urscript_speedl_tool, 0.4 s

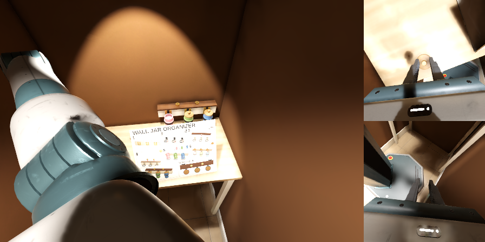R 220 949 -122, -24 81 54, 85 -10 52, 30. L -400 800 356, 3 98 17, 99 0 -14, 34. Base. Head 48 46. Camera 1651, 0 72 69, 100 0 0

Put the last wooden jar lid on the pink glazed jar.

speedl(in_tool([0.000, 0.000, 0.000, 0.00, 0.00, 0.00]), a=5) # right
rq_move(195) # right
speedl(in_tool([0.000, -0.001, 0.001, 0.00, 0.00, 0.00]), a=5) # left
rq_move(187) # left
set_base([0.000, 0.000, 0.000])
set_head([0.00, 0.00])
